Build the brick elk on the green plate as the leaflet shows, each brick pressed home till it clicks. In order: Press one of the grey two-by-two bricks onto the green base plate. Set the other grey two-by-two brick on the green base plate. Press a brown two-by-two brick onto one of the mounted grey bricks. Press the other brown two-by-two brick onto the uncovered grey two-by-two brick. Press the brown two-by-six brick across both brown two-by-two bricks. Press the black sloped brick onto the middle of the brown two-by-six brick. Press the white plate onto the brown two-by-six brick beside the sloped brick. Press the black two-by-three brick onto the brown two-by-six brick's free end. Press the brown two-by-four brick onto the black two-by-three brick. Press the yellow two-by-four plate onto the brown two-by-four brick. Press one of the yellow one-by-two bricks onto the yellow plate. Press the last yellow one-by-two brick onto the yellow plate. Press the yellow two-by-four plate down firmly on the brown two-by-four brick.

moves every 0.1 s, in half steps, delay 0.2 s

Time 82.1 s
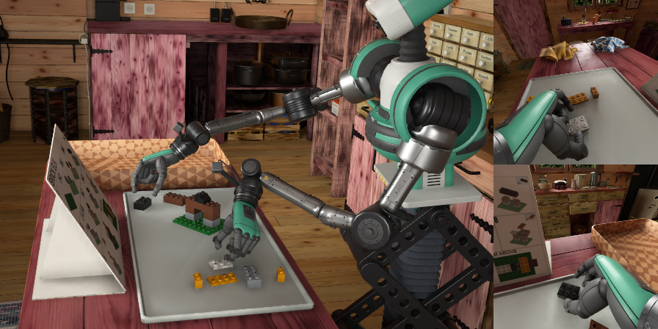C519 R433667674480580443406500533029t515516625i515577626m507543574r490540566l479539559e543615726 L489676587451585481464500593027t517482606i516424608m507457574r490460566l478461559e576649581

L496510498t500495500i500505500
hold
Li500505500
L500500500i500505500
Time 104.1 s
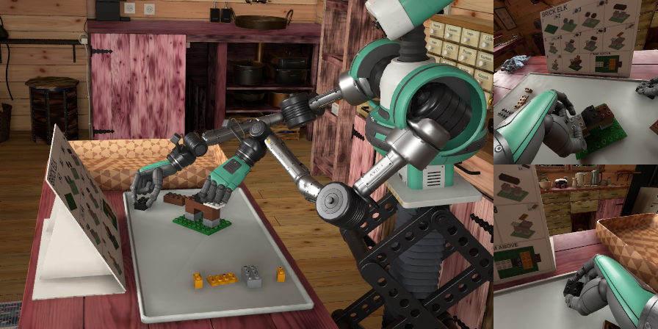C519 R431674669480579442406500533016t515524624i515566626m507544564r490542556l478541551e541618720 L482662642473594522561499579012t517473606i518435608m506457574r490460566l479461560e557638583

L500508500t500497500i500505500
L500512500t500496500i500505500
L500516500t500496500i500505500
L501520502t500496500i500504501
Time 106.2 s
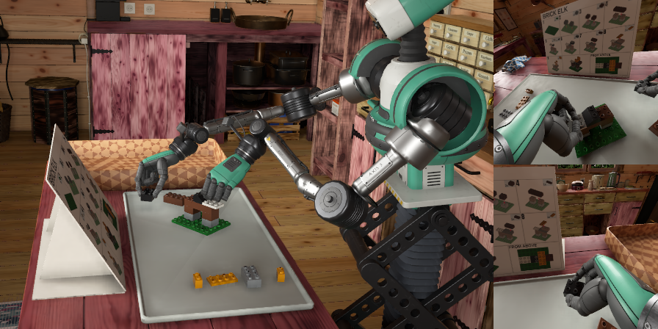C519 R437665667493579439401500512015t515525624i515565626m507545562r490543556l478542551e542614726 L482660642473594522561499579000t518463607i519447608m506457574r490460566l479461560e557637583

R533476484500460500500 L503484462497520500500t499510500i498487500
R532478482500460500500 L503492452496530501500t499515500i498483500
R534480481499460498500 L503498449494536502500t498512501i498487500
R534480481499460498500 L503502449493538501500t499509501e515498415
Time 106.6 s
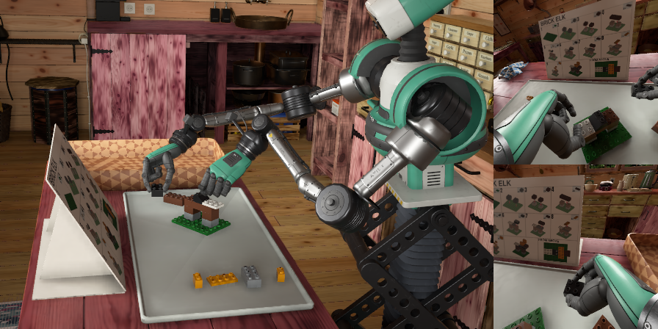C519 R445660663510579440401500483015t515525624i515565626m507545562r490543556l478542551e542613726 L483656635476594524571501570015t517474607i517431608m506457574r490460566l479461560e557638574

R534480481500462500500 L503502449493540501500t500504499
R534480481500462500500 L502504448494540502500
R535484480499460498500t503527491 L503504449494540502500
R535484480499460498500 L503506449494540499500
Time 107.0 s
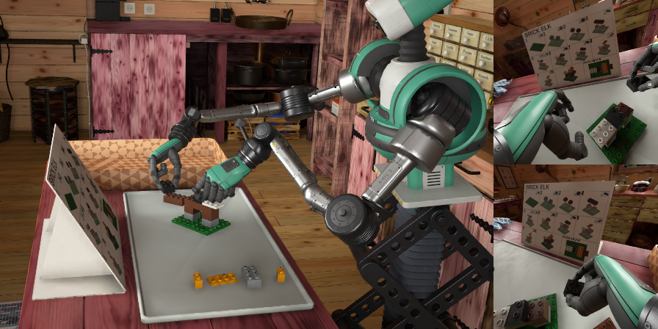C519 R452656660526579444410500457015t515525624i515565626m507545562r490543556l478542551e540613724 L483657625482595525588504547026t517482607i516424608m506457574r490460566l479461560e561637557

R535486480500462500500e482488481 L502506450494540499500
R537488479500462500500 L502506450494540502500
R535494483500466497500 L503506449494540502500
R530498484499470498500 L505508451494540502500
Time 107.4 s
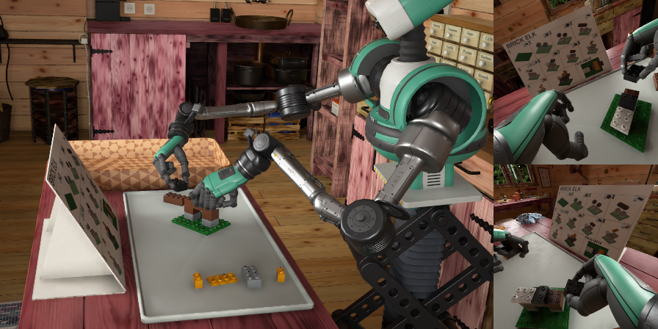C519 R460653656541579454425499434015t515525624i516565626m507545562r490543556l478542551e537611720 L484658614489596525598506520027t517482606i516424608m506457574r490460566l479461560e566633542

R523504487500476500500 L505510451494540502500
R515508490500484500500 L503510452493540501500
R508510497502492499500 L502510450494540499500e516456449
L503510452494540499500
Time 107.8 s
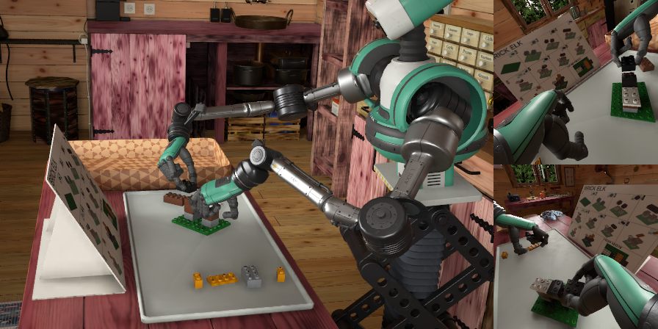C519 R465654653548579461438499421015t515525624i516565626m507545562r490543556l478542551e535611716 L485660604495597523599507491027t517482606i516424608m506457574r490460566l479461560e571626530

R500500500500498500500 L505510451493540501500
L504510453494542502500
L503510452494542502500
L503512452496540501500
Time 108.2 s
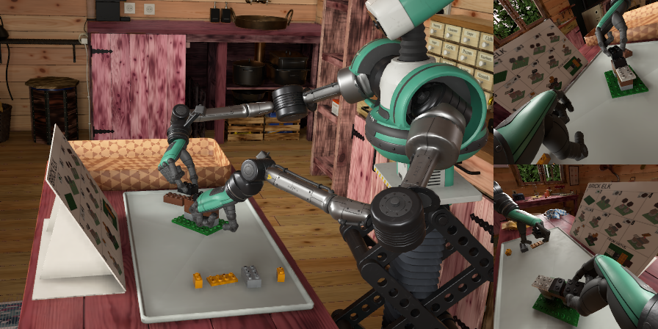C519 R466654653549578462440500420015t515525624i516565626m507545562r490543556l478542551e535611715 L486662594501598519592507463027t517482606i516424608m506457574r490460566l479461560e574618522

L504514453494540499500
L504514453493540501500
L504514453493542501500
L506514452494542502500
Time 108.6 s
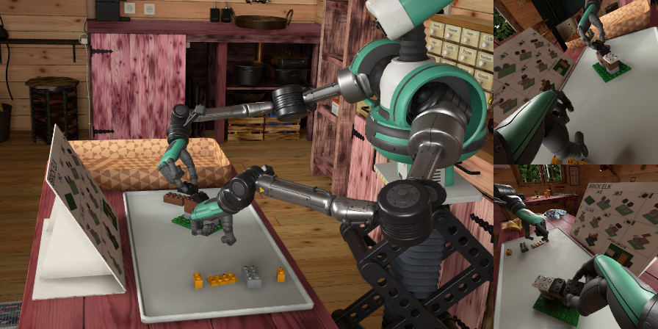C519 R466654653549578462440500420015t515525624i516565626m507545562r490543556l478542551e535611715 L487665584505599514578505438027t517482606i516424608m506457574r490460566l479461560e575614519

L505516455494540502500
Rt504527491 L504518453493540501500
L504518459493538501500
L502518468496534501500
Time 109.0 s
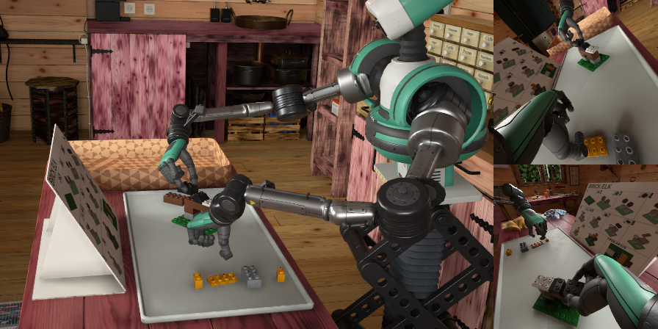C519 R466654653549578462440500420015t515525624i516565626m507545562r490543556l478542551e535611715 L488669574507599508557503418027t517482606i516424608m506457574r490460566l479461560e573614520

L503518475496526501500
L502516483496516501500
L501512492497508500500
hold
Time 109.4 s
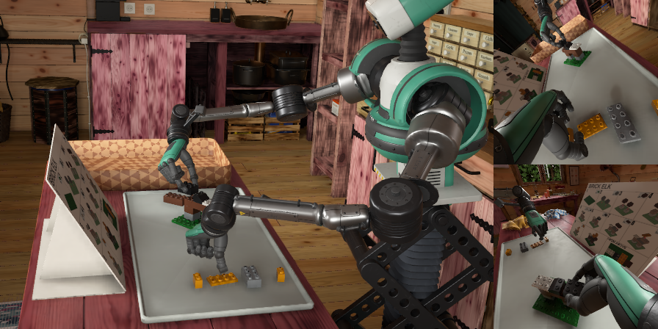C519 R466654653549578462440500420015t516525624i516565626m507545562r490543556l478542551e535611715 L488672568507600504540501409027t517482606i516424608m506457574r490460566l479461560e571615522

L502500499500502500500
hold
L500500500
hold
hold
